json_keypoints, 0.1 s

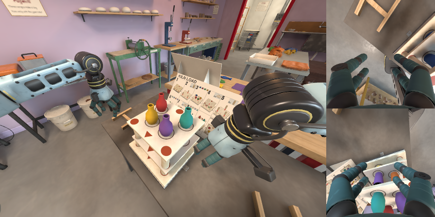R 321 -120 243, 17 10 -98, -50 87 0, 57, tips 19 -36 131, 19 36 130, -19 36 131, -19 -37 131. L 502 298 218, -1 0 -100, -1 -100 0, 56, tips 19 36 130, 19 -37 131, -19 -36 131, -19 36 131. Base. Camera 139 8 554, 77 7 -63, 9 -100 0
{"right": {"points": [300.1, -132.1, 360.8, 340.1, -152.9, 243.2, 301.7, -86.5, 243.4], "thumb": [18.9, -36.5, 130.8], "index": [18.6, 36.4, 130.4], "middle": [-18.6, 36.3, 130.5], "ring": [-18.6, -36.7, 130.6]}, "left": {"points": [502.3, 297.9, 338.2, 501.4, 259.7, 218.2, 501.9, 336.2, 218.2], "thumb": [19.0, 36.1, 130.4], "index": [18.6, -36.6, 131.0], "middle": [-18.6, -36.0, 130.8], "ring": [-18.6, 36.0, 130.7]}, "base": [0.0, 0.0, 0.000]}

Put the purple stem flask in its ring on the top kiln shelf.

{"right": {"points": [314.7, -192.4, 342.7, 353.9, -214.4, 225.0, 315.7, -148.0, 224.8], "thumb": [18.5, -37.0, 130.7], "index": [18.6, 36.2, 130.5], "middle": [-18.6, 37.1, 130.5], "ring": [-18.6, -37.7, 130.5]}, "left": {"points": [502.2, 297.2, 338.4, 501.3, 259.4, 218.4, 501.8, 335.4, 218.5], "thumb": [19.0, 35.9, 130.4], "index": [18.6, -36.6, 130.9], "middle": [-18.6, -37.0, 130.7], "ring": [-18.6, 35.8, 130.7]}, "base": [0.0, 0.1, 0.000]}
